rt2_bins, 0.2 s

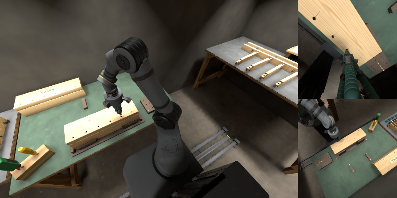R 471 103 192, 0 0 -100, 100 1 0, 8. Base. Camera 6 132 866, 55 -30 -78, -48 -88 0

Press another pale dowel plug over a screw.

0 128 128 128 128 128 128 254 128 128 128
